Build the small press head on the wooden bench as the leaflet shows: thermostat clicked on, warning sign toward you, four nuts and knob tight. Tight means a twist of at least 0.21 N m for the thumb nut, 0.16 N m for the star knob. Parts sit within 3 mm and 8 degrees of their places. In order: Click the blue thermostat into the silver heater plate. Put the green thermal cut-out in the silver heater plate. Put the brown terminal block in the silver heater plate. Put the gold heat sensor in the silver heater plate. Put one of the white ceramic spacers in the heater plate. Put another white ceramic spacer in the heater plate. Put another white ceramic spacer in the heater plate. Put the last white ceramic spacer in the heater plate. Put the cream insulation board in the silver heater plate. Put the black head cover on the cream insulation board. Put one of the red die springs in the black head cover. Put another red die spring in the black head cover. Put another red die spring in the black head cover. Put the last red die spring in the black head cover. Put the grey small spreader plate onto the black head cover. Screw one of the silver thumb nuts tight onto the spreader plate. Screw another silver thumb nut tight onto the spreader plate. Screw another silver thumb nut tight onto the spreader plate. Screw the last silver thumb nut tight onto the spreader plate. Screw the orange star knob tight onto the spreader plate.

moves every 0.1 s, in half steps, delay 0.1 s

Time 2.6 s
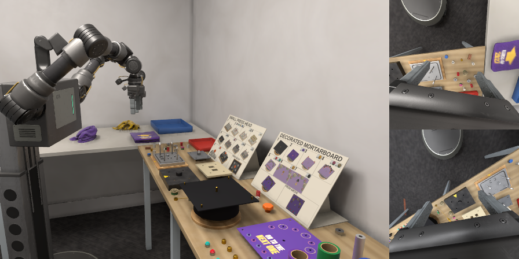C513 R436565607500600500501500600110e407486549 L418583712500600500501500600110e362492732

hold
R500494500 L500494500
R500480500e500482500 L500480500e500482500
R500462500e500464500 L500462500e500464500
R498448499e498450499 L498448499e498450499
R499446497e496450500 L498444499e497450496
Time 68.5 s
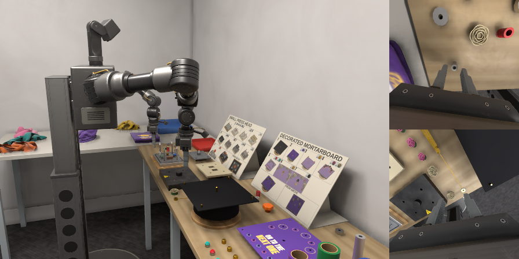C513 R499616561500600500499500400046e500516508 L436646748500600500506500400031e391538763

L501526498
L501532498
L503528499
L500516500
hold
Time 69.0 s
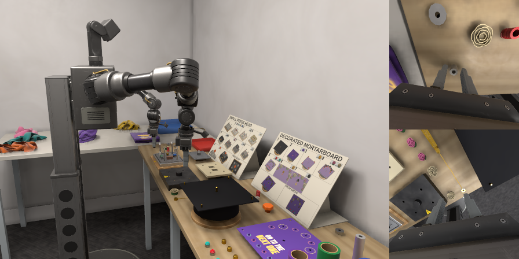C513 R499616561500600500499500400046e500516508 L436652748500600500506500400031e393541763

hold
L498500499500500500480
L500500500
hold
hold
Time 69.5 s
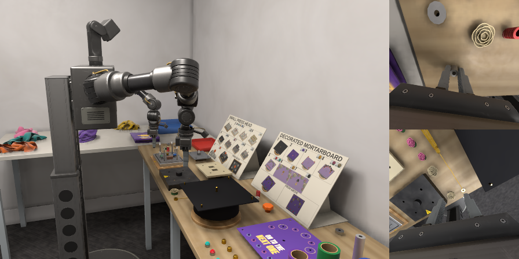C513 R499616561500600500499500400046e500516508 L436652748500600500506500400017e393541763

hold
L500500500500500500493
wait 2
L504474493
L510446485
L524424465
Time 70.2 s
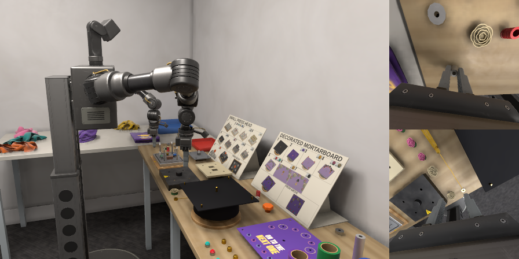C513 R499616561500600500499500400046e500516508 L437648747500600500506500400016e392539763

L534420443
L550424420
L562428405
L572436393
L576440386
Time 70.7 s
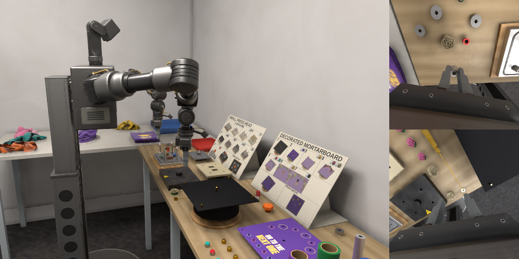C513 R499616561500600500499500400046e500516508 L449629728500600500506500400016e406533760

L576444381
L574450380e626466437
L571470386500498500500
L566490396
L550496420
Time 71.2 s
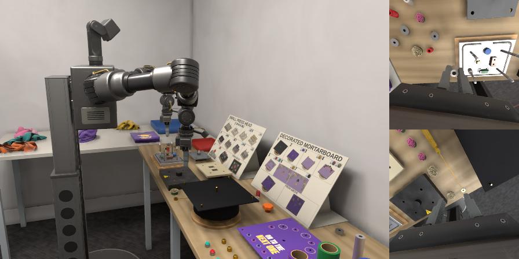C513 R499616560500600500499500400046e500516508 L467620700500600501507501400016e436527745

L536494444e553484455
L521506470e532484471
L510522485e520498481
L503522495e508510493
Le504502495
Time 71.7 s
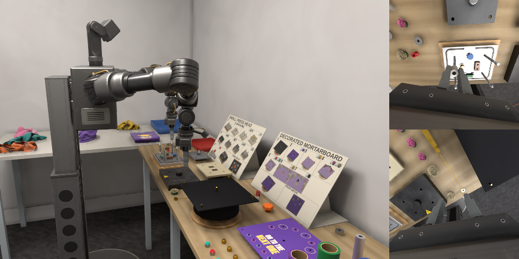C513 R499616560500600500499500400046e499516508 L472622691500600500507500400016e444526737

L500502500
hold
hold
hold
hold
hold
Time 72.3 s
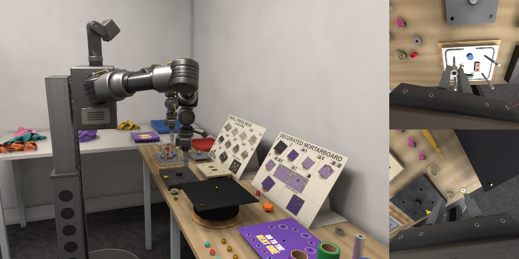C513 R499616561500600500499500400046e500516508 L472623691500600500507500400016e445526737

hold
L500502500
L500506500
L500514500
L500520500
L500522500
L497524501
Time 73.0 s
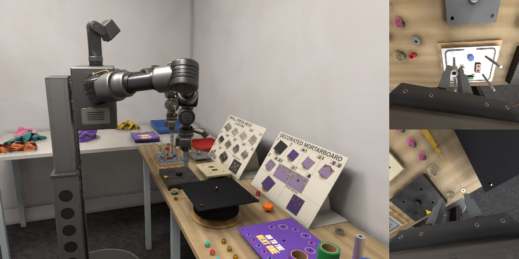C513 R499616561500600500499500400046e500516508 L472626691500600500507500400016e445528737

L498518499
L501512498
L503506499
L501504503
L499498502
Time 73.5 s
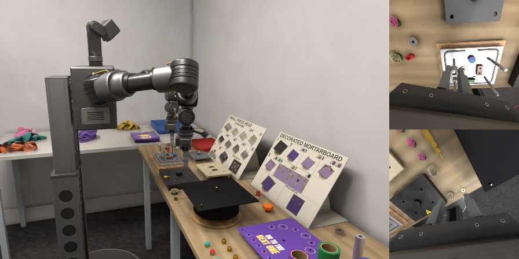C513 R499616561500600500499500400046e500516508 L472629691500600500507500400016e445530737

L498498499
L499500497
L502504501
hold
L497504501
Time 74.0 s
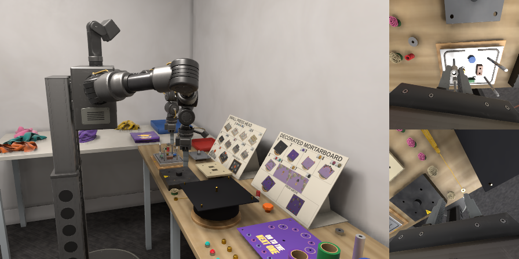C513 R499616560500600500499500400046e500516508 L472629691500600500507500400016e445531737

L496504500
L498508499
L502508501
hold
L500502500
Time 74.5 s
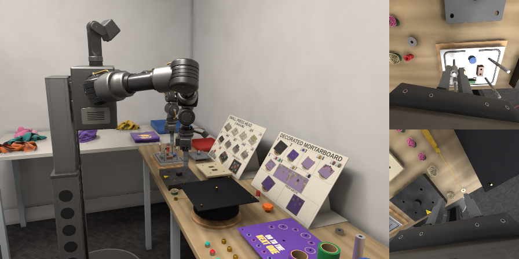C513 R499616561500600500499500400046e500516508 L472631691500600500507500400016e445532737

hold
hold
L500520500
L500540500
L500558500
L502558501
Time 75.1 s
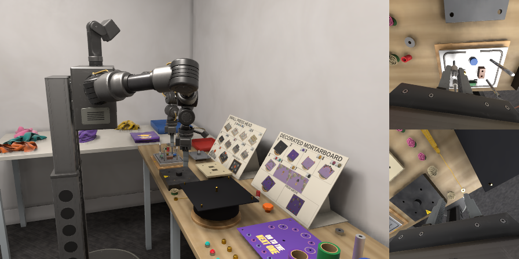C513 R499616560500600500499500400046e500516508 L472636691500600500507500400016e446537736

L500550500
L500534500
L500516500
hold
hold
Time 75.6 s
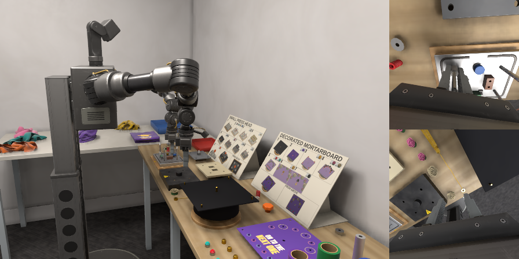C513 R499616561500600500499500400046e500516508 L472645691500600500507500400016e446542735

L500502500500500500515
L500502500500500500511
hold
hold
hold
hold
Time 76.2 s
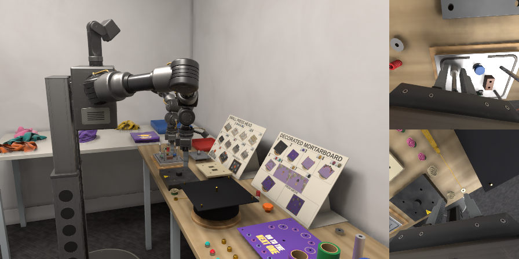C513 R499616561500600500499500400046e500516508 L472645691500600500507500400027e446542735

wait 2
L500474500
L500446500
L500408500e495432511
Re500498500 L501392507e489418514
L516408545
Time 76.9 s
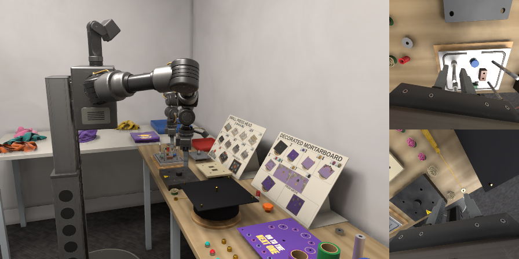C513 R499616561500600500499500400046e500516508 L473630692501600500507500400027e445531737

L530452588499500502504
L542494619
L546518629
L546532629500498500500
L547536627
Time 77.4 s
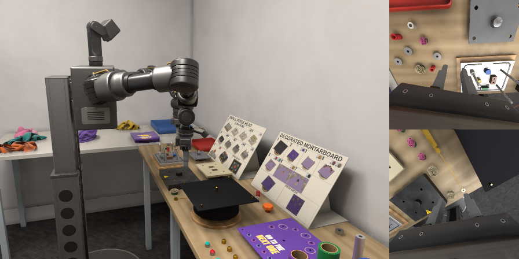C513 R499616561500600500499500400046e500516508 L483627718500600499507499400031e436528745

L545542622e505522498
L545546622e518526486
L540558613
L536564600
L522564564
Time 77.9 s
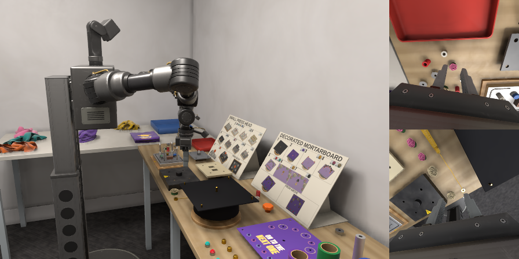C513 R499616561500600500499500400046e500516508 L493639746499600499508499400031e441537741

L512552530
L504532506
hold
hold
hold
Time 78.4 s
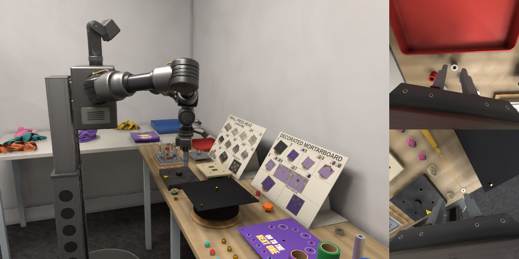C513 R499616561500600500499500400046e500516508 L494646750500600500507500400031e443543738

hold
hold
hold
L501512498
L503526499
L501532498
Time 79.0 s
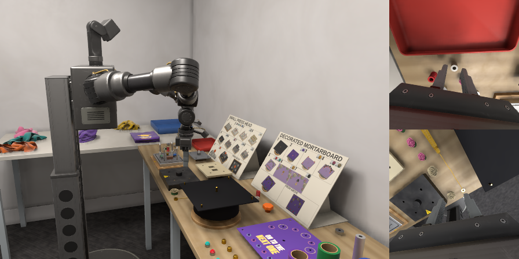C513 R499616560500600500499500400046e500516508 L495648750500600500507500400031e444545737

L500528500
L500518500
hold
hold
L500498500503500499480
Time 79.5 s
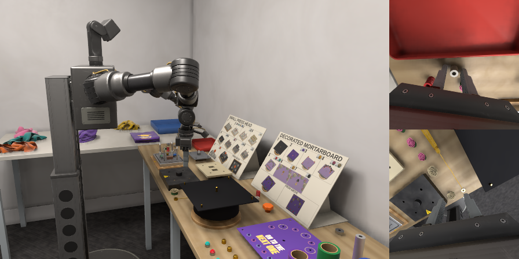C513 R499616561500600500499500400046e500516508 L495652750500600500507500400031e445548735

hold
L500500500500500500500
hold
L498500499500500500492
hold
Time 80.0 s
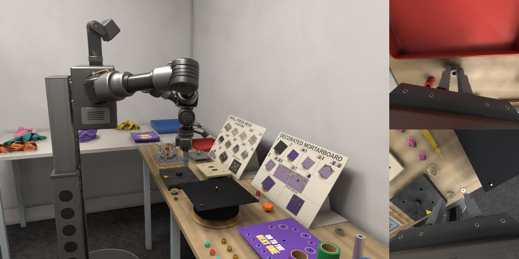C513 R499616561500600500499500400046e500516508 L495652750500600500507500400016e444548736

hold
hold
L499474497
L498448490
L497424470
L491422445
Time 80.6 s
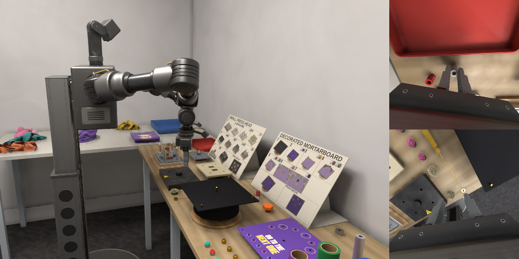C513 R499616561500600500499500400046e500516508 L494646749500600501508501400016e442541739

L489426421
L486436402497500501500
L485446386
L484452374e511464492
L481458366
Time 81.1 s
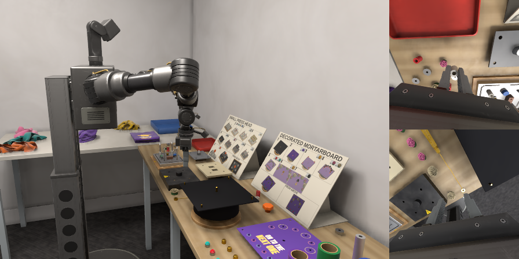C513 R499616561500600500499500400046e500516508 L491630727501600500508500400016e440530742

L480462363
L481464362
L480466363
L480472363
L480480363e557488432
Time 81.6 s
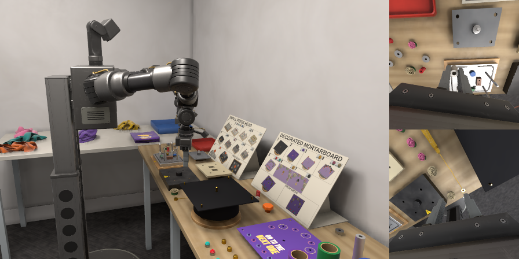C513 R499616561500600500499500400046e500516508 L486620694501600500508500400016e449526732

L483490376
L485500395
L489502421
L491506445
L496516471
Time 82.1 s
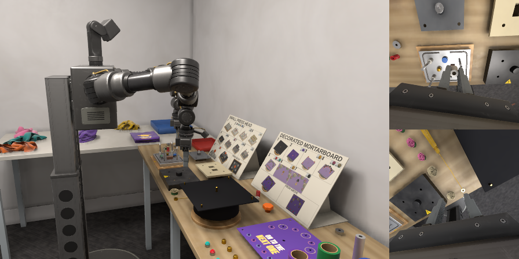C513 R499616560500600500499500400046e500516508 L482619668500600500508500400016e460526717

L497526488
L499522497
hold
hold
hold
